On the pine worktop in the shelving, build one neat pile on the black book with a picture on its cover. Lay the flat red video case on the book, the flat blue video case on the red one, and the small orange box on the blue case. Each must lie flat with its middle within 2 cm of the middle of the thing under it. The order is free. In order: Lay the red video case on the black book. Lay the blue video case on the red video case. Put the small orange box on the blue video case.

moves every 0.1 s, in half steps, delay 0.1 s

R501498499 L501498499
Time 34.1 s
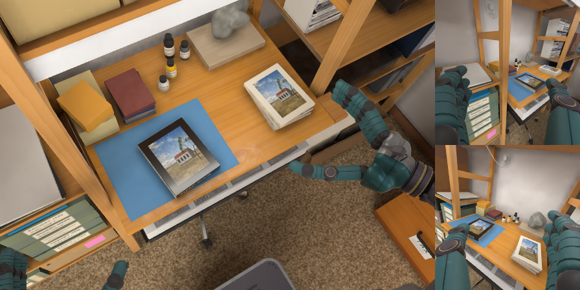C565 R581724364417508555553479582202t500381732i537616735m500616735r463616735e691613321 L430731280508506599600496492202t500620732i537383734m500383734r463383734e411617168

R501500499 L501500499
R501508499e500514500 L501508499e499514501
R501520499e500526500 L501520499e500524500
R501530499e499536501 L501530499e500536500
R501538499e500546503 L501538499e497544500
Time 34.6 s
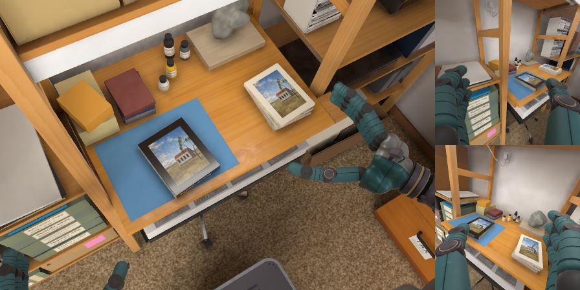C565 R581728364417508555553479582202t500381732i537616735m500616735r463616735e691616322 L430734280508507599600496492202t500620732i537383734m500383734r463383734e411620168

R501548499e503556506 L501548499e494554500
R501544499e503552503 L501544499e496550501
R501536499e500542500 L500536497e499542501
R503536497e499538501 L500536497e500538500
R500534497e499538501 L501534499e500538500
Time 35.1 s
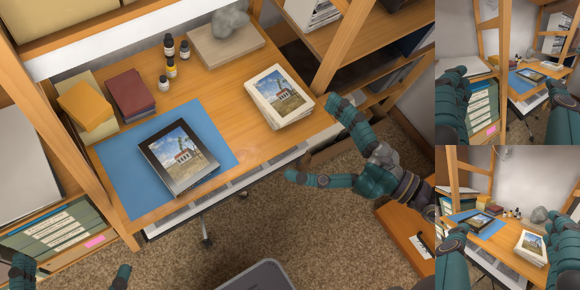C565 R581739364417507555553479582202t500381732i537616735m500616735r463616735e692628322 L430745280509506599600496492202t500620732i537383734m500383734r463383734e411632168

R501536499e499540501 L501536499e499540501
R501536499e499538501 L501536499e500540500
R501538499e500542500 L501536499e500542500
R501538499e500542500 L501538499e499542501
R501536499e499540501 L500536497e500540503
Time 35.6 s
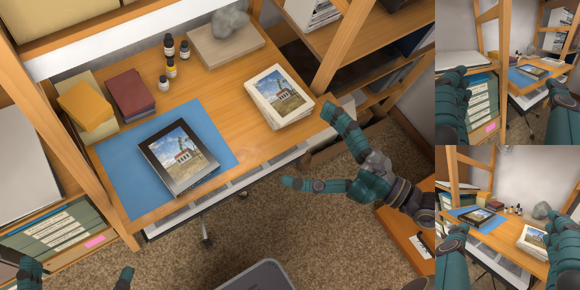C565 R581751364417508555553479582202t500381732i537616735m500616735r463616735e692639322 L430757280508506599600496492202t500620732i537383734m500383734r463383734e411643168

R501534499e499538501 L501536499e500540500
R501536499e500540500 L501536499e500540500
R501538499e500544500 L501538499e499542501
R501538499e499544501 L501538499e499542501
R501536499e499540501 L501536499e500540500
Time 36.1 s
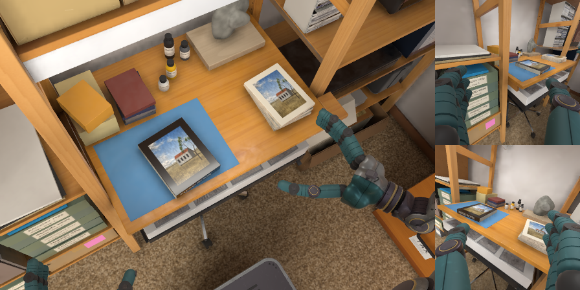C565 R581762364417508555553479582202t500381732i537616735m500616735r463616735e692650322 L430769280508506599600496492202t500620732i537383734m500383734r463383734e411654168

R500536497e499540501 L501536499e500540500
R500534497e500538500 L501534499e501538501
R501528499e497532497 L501528499e501532501
R501518499e497520497 L500518497e504522501
R501508499 L500506497
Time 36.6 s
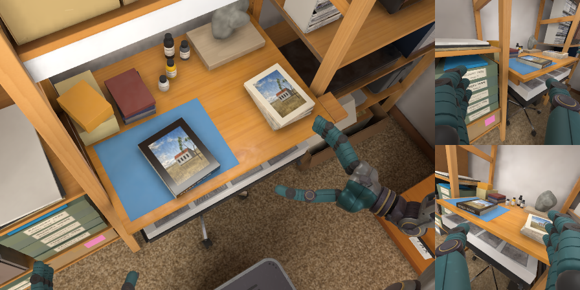C565 R581772364417508555553479582202t500381732i537616735m500616735r463616735e692660322 L430778280508506599600496492202t500620732i537383734m500383734r463383734e411664168

R501500499
hold
hold
hold
R482492507500498500500t500501500i500499500m500499500r500499500
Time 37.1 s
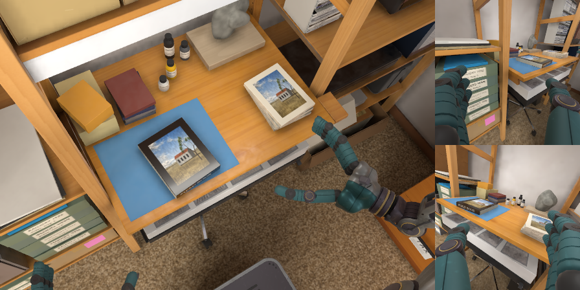C565 R581772364417508555553479582202t500381732i537616735m500616735r463616735e691661321 L430779279508506599600496492202t500620732i537383734m500383734r463383734e411665168

R461486517503494500500t500507500i500493500m500493500r500493500
R438482529503486500500t500512500i500488500m500488500r500488500
R424478535503482500500t500511500i500489500m500489500r500489500
R414474539504478499500t500509499i500491499m500491499r500491499
R411472542504478499500i500496499m500496499r500496499
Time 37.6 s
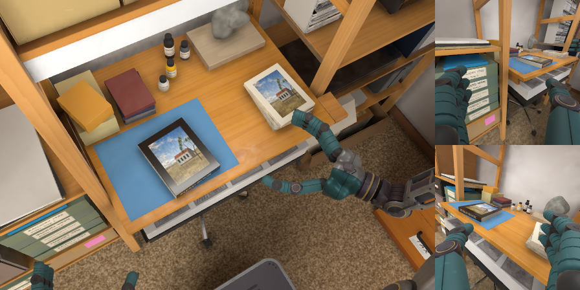C565 R566769371411506545543477587183t500393732i537604735m500604735r463604735e685660328 L430779280508507599600496492202t500620732i537383734m500383734r463383734e411665168

R410474543504478499500t500497500i500501500m500501500r500501500
R410476540506480497500t500504502i500496501m500496501r500496501 L501498499
R410478540504484496500t500501500i500499500m500499500r500499500
R408480542501490493500t500504500i500497500m500497500r500497500
R408482542501492487500t500509501i500496501m500496501r500496501
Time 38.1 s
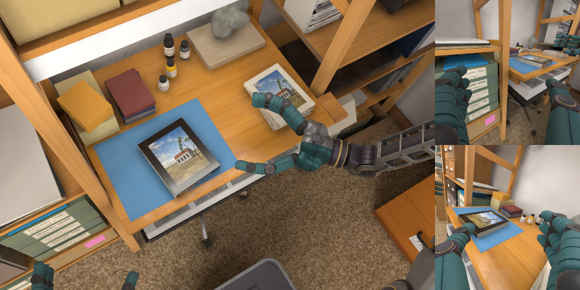C565 R540763382404506527524473593175t500396733i537599735m500599735r463599735e669657340 L430779280508507599600496492202t500620732i537383734m500383734r463383734e411665168

R407482540500492480500t500500499i500501500m500501500r500501500
R407484540498490476500
R408486542500488475500
R408486545500488472500
R407486543498488470500
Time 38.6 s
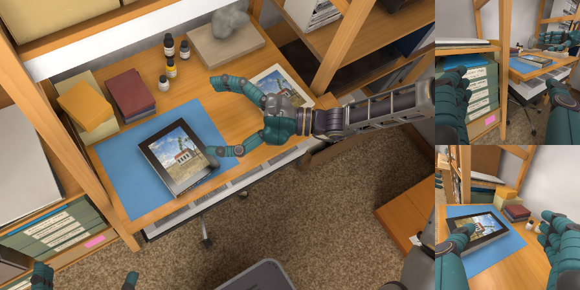C565 R514761394404523514507472596174t500397732i537600735m500600735r463600735e650648346 L430779280508507599600496492202t500620732i537383734m500383734r463383734e411665168

R407484543500486469500e410460506
R406486545501486467500e412476509
R407486546501486467500e411486514
R407484546501486467500e401494515
R406484548501486470500e391502517
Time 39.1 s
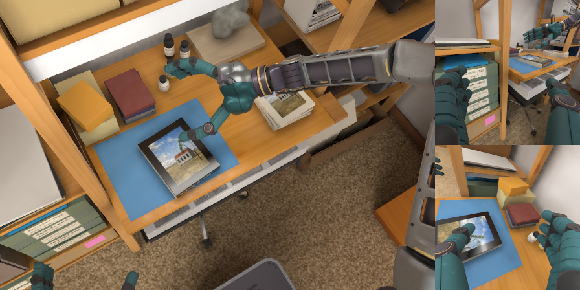C565 R488759405413549497483476595175t500397732i537600735m500600735r463600735e625641350 L430779280508507599600496492202t500620732i537383734m500383734r463383734e411665168

R403488545501488470500e383514517
R403488545503490475500e383528517
R404490543504490476500e374536511
R408492542504492479500
R414492539503494483500
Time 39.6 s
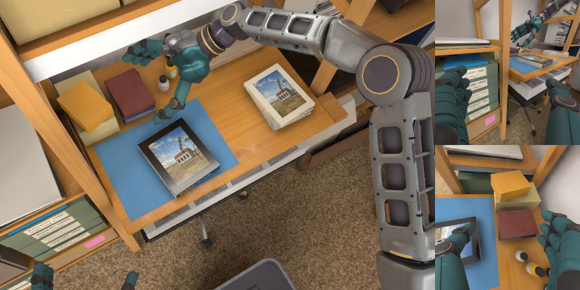C565 R464758416428567484464484592175t500397732i537600735m500600735r463600735e592648354 L430779280508507599600496492202t500620732i537383734m500383734r463383734e411665168

R431494530504498490500
R451496522506500494500
R477496512
R494496503
hold
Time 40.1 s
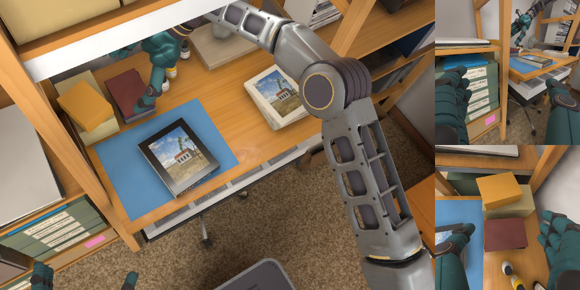C565 R447757423437575481458488590175t500397732i537600735m500600735r463600735e569660355 L430779279508507599600496492202t500620732i537383734m500383734r463383734e412665168

L503496500
hold
R504498499
hold
R507494499
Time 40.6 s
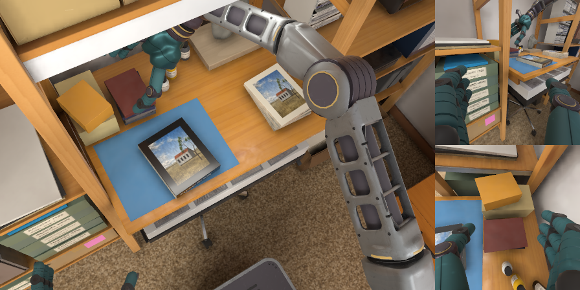C565 R447757423436574482459486590175t500397732i537600735m500600735r463600735e570658354 L430779280508506599600496492202t500620732i537383734m500383734r463383734e411665168

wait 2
R504496499
hold
R501504499
R497524497500498500500
R493544496
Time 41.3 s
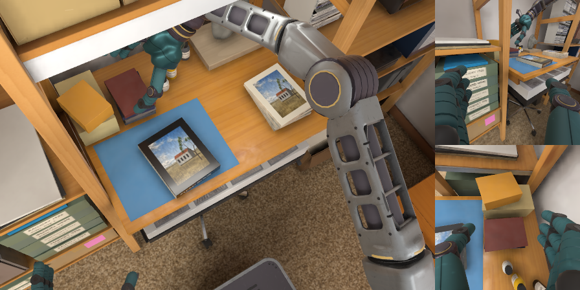C565 R448757423436574482459486590175t500397732i537600735m500600735r463600735e570658354 L430779279508506599600496492202t500620732i537383734m500383734r463383734e411665168

R490554496
R493550496
R499538496
R501520499
R501506499
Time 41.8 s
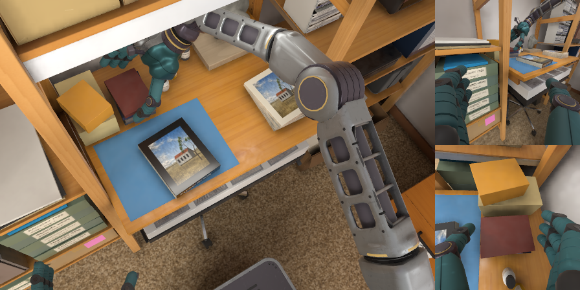C565 R446771422436574481458487590175t500397732i537600735m500600735r463600735e568666357 L430779280508507599600496492202t500620732i537383734m500383734r463383734e411665168

hold
hold
hold
hold
hold
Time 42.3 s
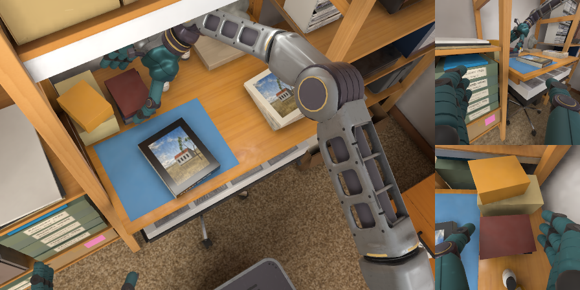C565 R445772422436574482458486590175t500397732i537600735m500600735r463600735e568667357 L430779279508506599600496492202t500620732i537383734m500383734r463383734e411665168

R501496499
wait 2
Rt500502500
Rt500507500i500494500m500494500r500494500
Rt500512500i500489500m500489500r500489500
Rt500511500i500489500m500489500r500489500
Rt500508500i500489500m500489500r500489500
Rt500505500i500489500m500489500r500489500
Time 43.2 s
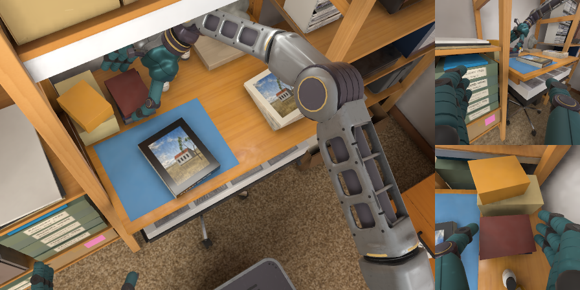C565 R445772422436574482458486590154t500407732i537590735m500590735r463590735e568667357 L430779279508506599600496492202t500620732i537383734m500383734r463383734e411665168

Rt500504500i500489500m500489500r500489500
Rt500495500i500501500m500501500r500500501
Rt500504501i500500501m500500501r500498500
Rt500513503i500497501m500497501r500494501
Rt500524501i500487500m500487500r500485500
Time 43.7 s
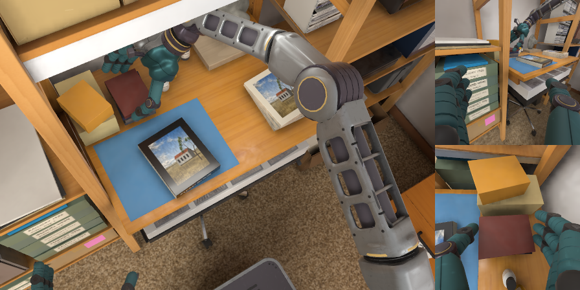C565 R445772422436574481458487590147t500408732i537583735m500583735r463585735e567667357 L430779279508506599600496492202t500620732i537383734m500383734r463383734e411665168

Rt500521501
Rt500519499i500490499m500490499r500480500
Rt500519499i500493499m500493499r500475500
Rt500519499i500494499m500494499r500473500
Ri500495500m500495500r500472501
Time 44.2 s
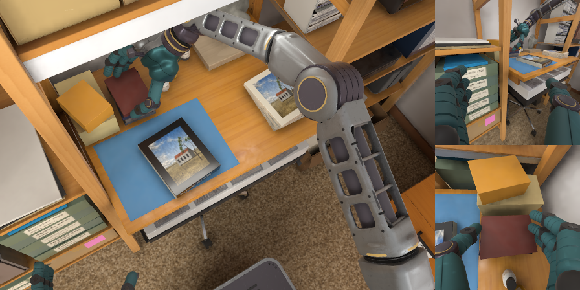C565 R445772422436574482458486590124t500415732i537567734m500567734r463589734e568667357 L430779279508506599600496492202t500620732i537383734m500383734r463383734e411665168

R506484497t500517500i500498500m500498500r500476501
R511470491t500514500i500501500m500501500r500478501
R525466474500498500500t500511500i500503500m500503500r500479501
R542472452500496500500t500508500i500504500m500504500r500481501
R555486436500496500500t500507501i500504501m500504501r500482501
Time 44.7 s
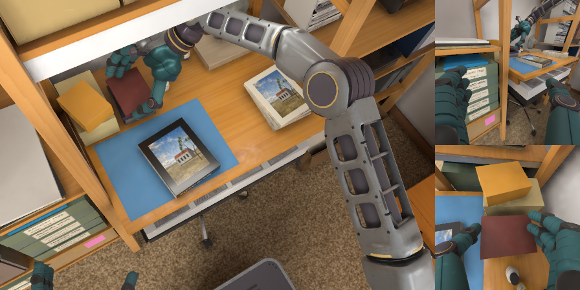C565 R449767418436574481458486590123t500415732i537566734m500566734r463588734e571661356 L430779280509506599600496492202t500620732i537383734m500383734r463383734e411665168

R563496427499494499500
R564502423497492500500t500508501i500502500m500502500
R563504424497492500500t500510501r500480501
R563504424496490499500t500513501i500499500m500499500r500480501
R564504423496490499500
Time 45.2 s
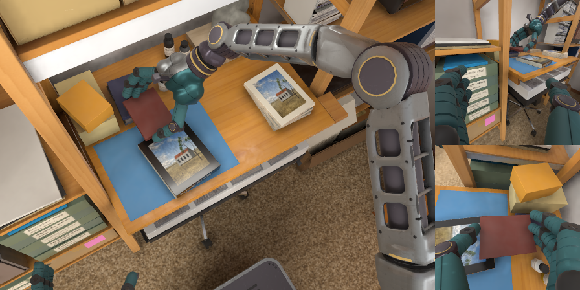C565 R465768398436574480455484588129t500412732i537570735m500570735r463586734e589644351 L430779279509506599600496492202t500620732i537383734m500383734r463383734e411665168

R563506424496490499500t500514501i500498500m500498500
R563506424496490499500i500499500m500499500r500481501
R560504427
R556504432496492499500r500482501
R546504444
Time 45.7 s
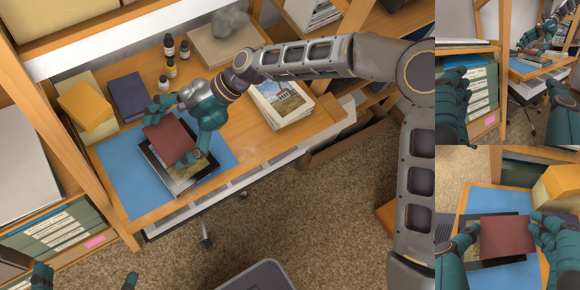C565 R481770377437574477451484586128t500412732i537568735m500568735r463586734e604634347 L430779279509506599600496492202t500620732i537383734m500383734r463383734e411665168

R534502460t500513501r500483501
R518498479
R508498494497496497500
hold
hold
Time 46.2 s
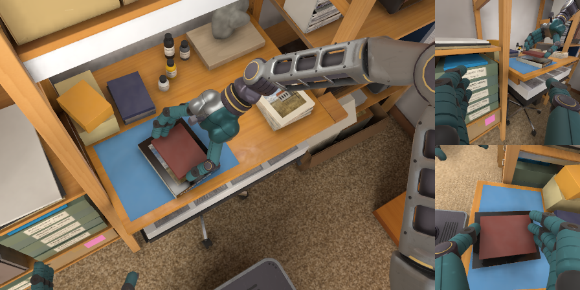C565 R488771370438574475448486584127t500413732i537568735m500568735r463586734e609631344 L430779279508506599600496492202t500620732i537383734m500383734r463383734e411665168

hold
R501494499
Rt500512501i500501500m500501500
R501494499
hold
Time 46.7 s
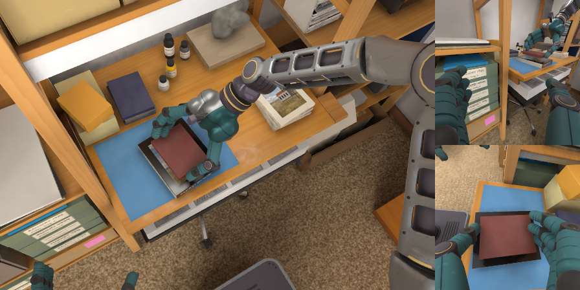C565 R487771370439575474448486584128t500412732i537568735m500568735r463586734e608631344 L430779279508506599600496492202t500620732i537383734m500383734r463383734e411665168

hold
R500510500
R497524500
R497526500
R500514500500502500500i500499500m500499500r500482501
R503504497
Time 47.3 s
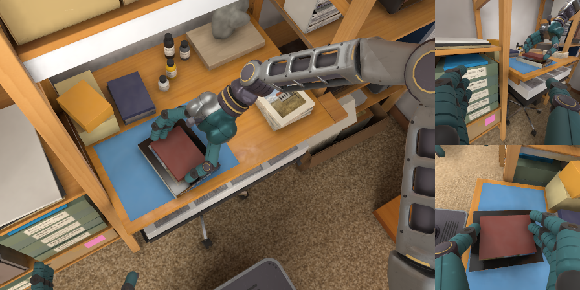C565 R486775370439575474447487584128t500412732i537569735m500569735r463586734e607634346 L430779280508507599600496492202t500620732i537383734m500383734r463383734e411665168

hold
R503496500
hold
R503496500
hold
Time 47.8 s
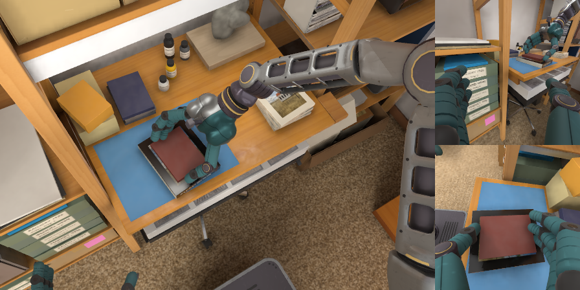C565 R486776370439575474448487584128t500412732i537568735m500568735r463586734e607634347 L430779279508507599600496492202t500620732i537383734m500383734r463383734e411665168

hold
R504498499
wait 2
R503498500
hold
Rt500506501r500491501
Rt500501500r500500501
Rt500499500i500501500m500501500r500501500
Rt500498500i500502500m500502500r500501500
Rt500497500i500503500m500503500r500501500
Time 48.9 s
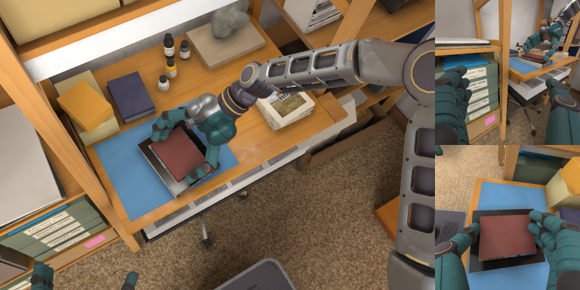C565 R487776370439575474448487585128t500412732i537568735m500569735r463589734e607634347 L430779279508506599600496492202t500620732i537383734m500383734r463383734e411665168

Rt500496500i500504500m500504500r500502500
Rt500492500i500513500m500513500r500508500
Rt500490499i500521500m500521500r500512500
Rt500484499i500522500m500522500r500514501
Rt500481497i500519499m500519499r500512500
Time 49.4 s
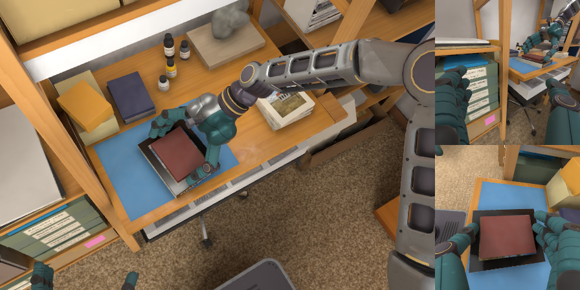C565 R487776370439575474448487585146t500406732i537581735m500581735r463596734e607634347 L430779279508506599600496492202t500620732i537383734m500383734r463383734e411665168

Rt500492500
Rt500499501i500506500m500506500r500501500
Rt500504501i500503500r500498500
Rm500501500r500496500
Rr500496500
Rr500496500
hold
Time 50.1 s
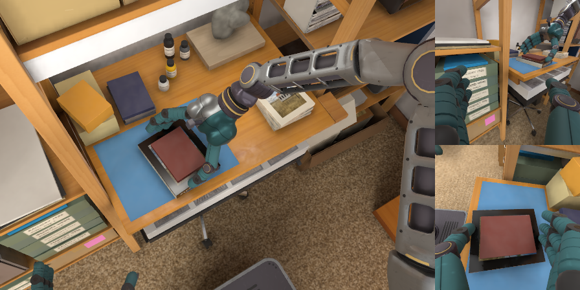C565 R487777370439575474448487584175t500397732i537601735m500600735r463602735e607634347 L430779279508506599600496492202t500620732i537383734m500383734r463383734e411665168

hold
R503496500
hold
R501486501
R503468503
R496456518500502500500
R478456543500504500500
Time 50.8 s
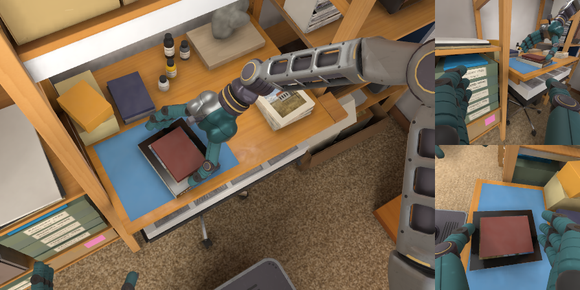C565 R487772371439575474448487585175t500396732i537601735m500600735r463601735e608633345 L430779280508506599600496492202t500620732i537383734m500383734r463383734e411665168

R460466561500506500500
R450478571500508500500
R444484574501510501500
R444486577501510501500
R446490575503512503500
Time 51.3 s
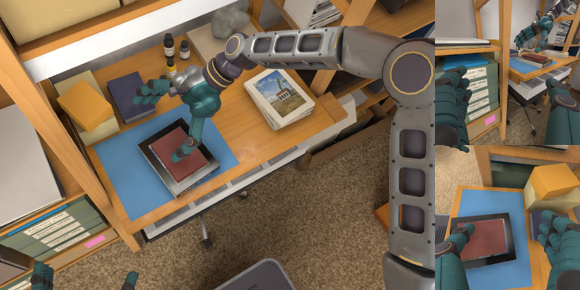C565 R475766387438575477453488587175t500396732i537601735m500600735r463601735e598635347 L430779280508507599600496492202t500620732i537383734m500383734r463383734e411665168

R444490574503514503500
R446490575503514503500
R444490574503514503500
R445492573506514503500
R448490570506512503500
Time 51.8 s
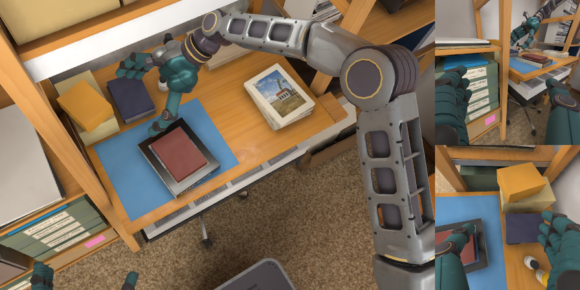C565 R458764410436575483462489592175t500396732i537601735m500600735r463601735e584646352 L430779279508507599600496492202t500620732i537383734m500383734r463383734e412665168

R457490558504510504500
R468494547
R482496530503506503500
hold
R500496500
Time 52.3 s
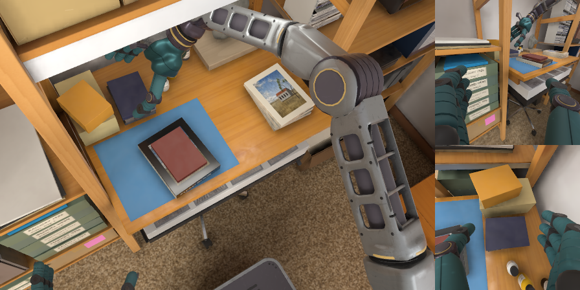C565 R449763423435575486467489594176t500396732i537601735m500600734r463601735e572656354 L430779280508507599600496492202t500620732i537383734m500383734r463383734e412665168

hold
hold
R496518499
R487536499
R486548497
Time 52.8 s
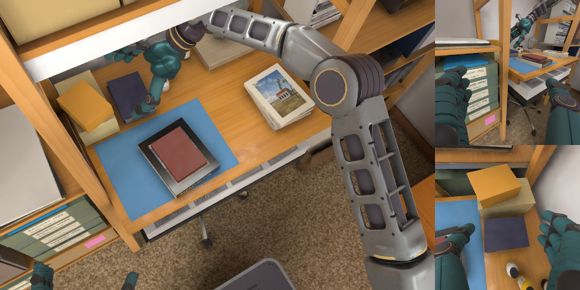C565 R447765422434574488468487594176t500396732i537601735m500600734r463601735e573656354 L430779279508506599600496492202t500620732i537383734m500383734r463383734e411665168

R490546496501502501500
R497536497
R500522500
R503508500
hold
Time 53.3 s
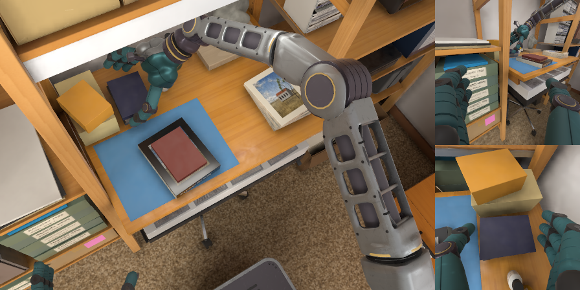C565 R445775422434574488469487594176t500396732i537601735m500600734r463601735e570663356 L430779280508507599600496492202t500620732i537383734m500383734r463383734e411665168

hold
hold
Rt500503500i500497500m500497500r500498500
Rt500508500i500492500m500491500r500492500
R501496499t500512500i500488500m500488500r500489500
Rt500510500i500488500m500488500r500489500
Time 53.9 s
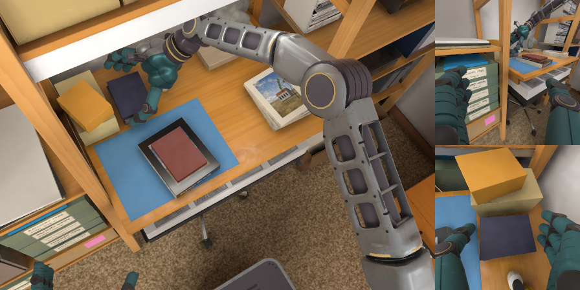C565 R445776422434574489469487594170t500399732i537598735m500597734r463598735e570663356 L430779279508506599600496492202t500620732i537383734m500383734r463383734e411665168

Rt500507500i500488500m500488500r500489500
Rt500505500i500488500m500488500r500489500
Rt500506500i500489500m500489500r500488500
Rt500494500i500495500m500494500r500501500
Rt500499500i500500501m500499500r500499500
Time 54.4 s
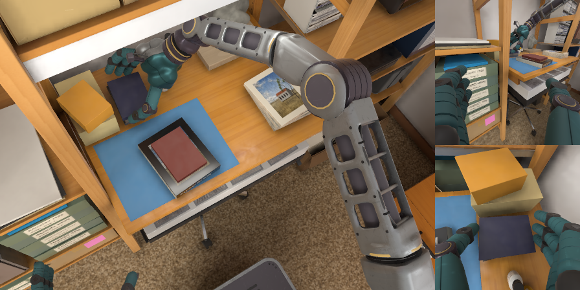C565 R445776422434574489469487594142t500408732i537579734m500578734r463585734e570663356 L430779279508506599600496492202t500620732i537383734m500383734r463383734e411665168

Rt500508501i500498500m500498500r500496500
Rt500521501i500491500m500491500r500488500
Rt500525501i500487500m500488500r500485501
Rr500484501
Rt500521500i500491500m500491500r500477501
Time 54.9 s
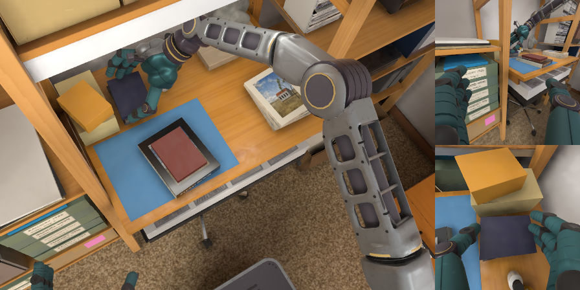C565 R445776422434574489469487594125t500414732i537569735m500568734r463588734e570663356 L430779280508506599600496492202t500620732i537383734m500383734r463383734e411665168

Rt500518500r500478501
Rt500515500i500497500m500497500r500479501
Rt500510500i500502500m500502500r500481501
R504494499t500508500i500504500m500504500r500482501
R507480496
R513466490i500502500m500502500r500481501
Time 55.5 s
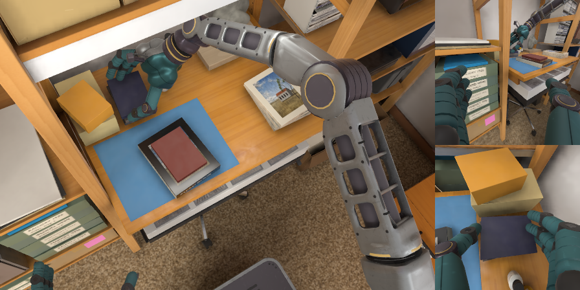C565 R445776422434574489469487594120t500414732i537564735m500563734r463588734e570663356 L430779280508506599600496492202t500620732i537383734m500383734r463383734e411665168

R528456471500496500500t500512501i500499500m500499500r500478501
R545458449500494500500t500513501
R556466434500492500500t500514501e544438481
R562474426499490499500
R562482423497488497500r500481501
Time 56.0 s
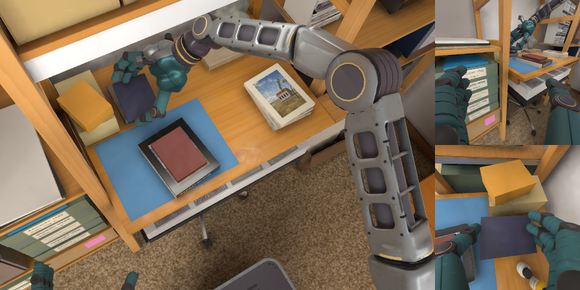C565 R452768414434574488467486593122t500414732i537565735m500564734r463587734e580649353 L430779279509506599600496492202t500620732i537383734m500383734r463383734e411665168

R563488422496486499500t500513501
R564494423496484499500
R564498423496484499500
R563500422496484499500
R562502423496486499500
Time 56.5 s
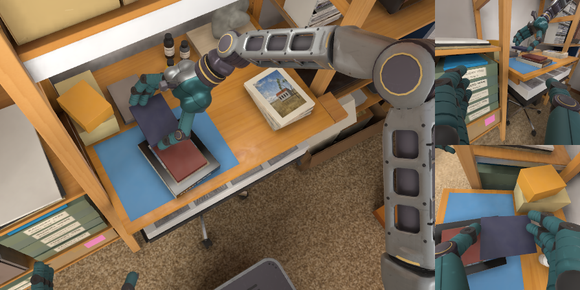C565 R470765391435574482458484589122t500414732i537565735m500564734r463587734e596635347 L430779280509506599600496492202t500620732i537383734m500383734r463383734e411665168

R559504429496488499500
R555502433494488497500
R543502447
R529500464496494499500
R515500481
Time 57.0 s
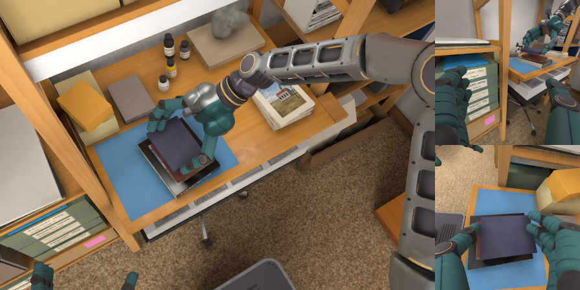C565 R485766372437574477451485586122t500414732i537565735m500564734r463587734e608628342 L430779279509506599600496492202t500620732i537383734m500383734r463383734e411665168

hold
hold
hold
R501508499500498500500
R504522499500498500500
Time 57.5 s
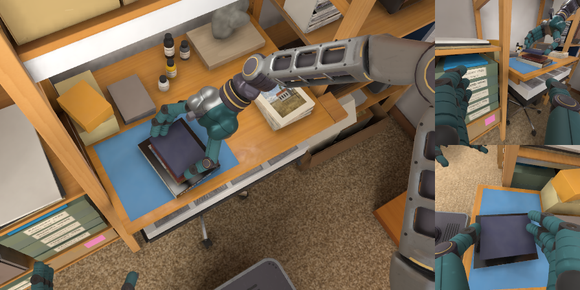C565 R486767370438574474449487585122t500414732i537565735m500564734r463587734e608628342 L430779280508507599600496492202t500620732i537383734m500383734r463383734e411665168

R504524499
R501518499
R501510499
R503506497
R504502499
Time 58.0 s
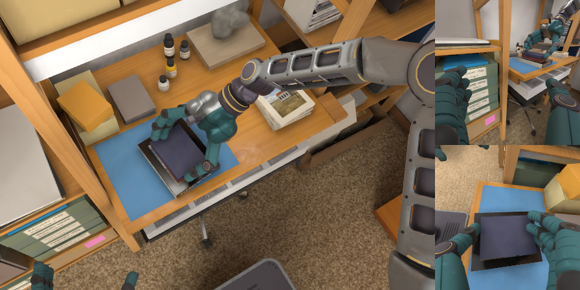C565 R486773370438574473448487584122t500414732i537565735m500564734r463587734e607632345 L430779280508507599600496492202t500620732i537383734m500383734r463383734e411665168

hold
R503500500500500500500
hold
R503496500
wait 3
Rt500510501r500484501
Rt500504501r500493501
Rt500499500r500501500
Rt500499500i500501500m500501500
Rt500499500i500503500m500503500r500502500
R501498499t500498500i500504500m500504500r500502500
Rt500496500i500506500m500506500r500504500
